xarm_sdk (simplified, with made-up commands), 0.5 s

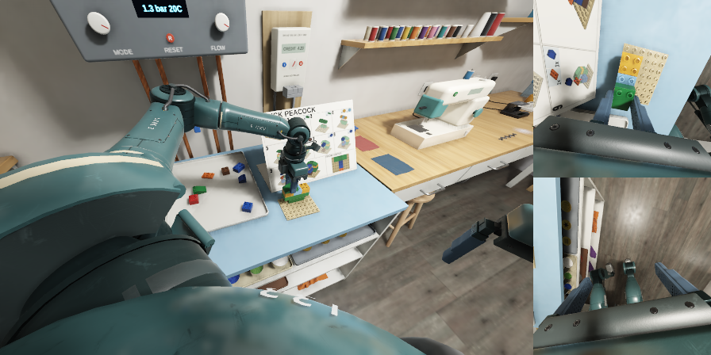R 394 -135 1008, 0 0 -100, 0 -100 0, 110. L 470 297 862, 1 0 -100, -49 -87 0, 30. Base. Head 43 42. Camera 90 57 1299, 54 51 -67, 68 -73 0
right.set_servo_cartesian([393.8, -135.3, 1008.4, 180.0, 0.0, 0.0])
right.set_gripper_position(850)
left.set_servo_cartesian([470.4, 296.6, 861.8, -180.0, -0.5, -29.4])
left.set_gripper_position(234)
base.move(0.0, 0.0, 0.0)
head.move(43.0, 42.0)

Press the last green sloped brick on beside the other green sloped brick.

right.set_servo_cartesian([394.0, -135.2, 1008.2, 180.0, 0.0, 0.0])
left.set_servo_cartesian([470.3, 296.9, 860.7, -179.8, -0.1, -29.4])
left.set_gripper_position(350)
head.move(42.9, 42.0)
